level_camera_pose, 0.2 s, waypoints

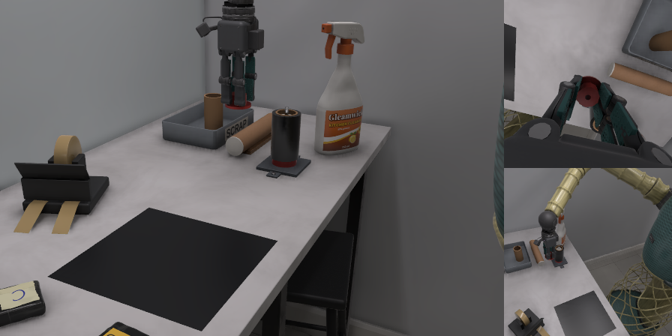R -23 270 1037, 0 100 0, 41 0 91, 32. Base. Camera 440, 1 39 92, 100 -2 0
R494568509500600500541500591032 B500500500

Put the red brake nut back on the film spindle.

R505564512500600500522500598023
